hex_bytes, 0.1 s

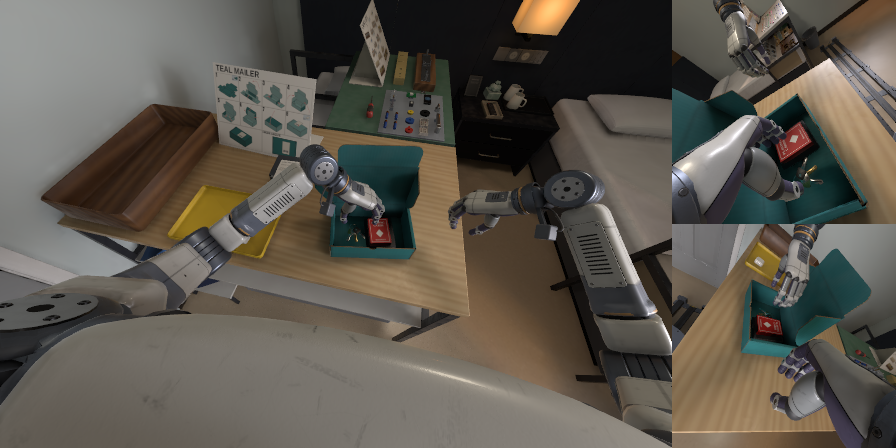R 340 515 319, 0 100 -1, -85 0 52, 31, tips 15 24 124, 21 70 125, 4 70 126, -12 70 122, -27 72 109. L 67 542 362, 0 100 0, -100 0 -2, 71, tips 15 -6 125, 21 -91 126, 4 -92 125, -12 -93 121, -27 -94 107. Base. Head 11 57. Camera 1543, 0 84 54, 100 0 0

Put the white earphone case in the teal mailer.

800800800800800800ADD8008008008008008008008008008008008008008008008088FE7FD8047FD7224E38017907FD80083C7FD80082D7FE800800800800800800800800800800800
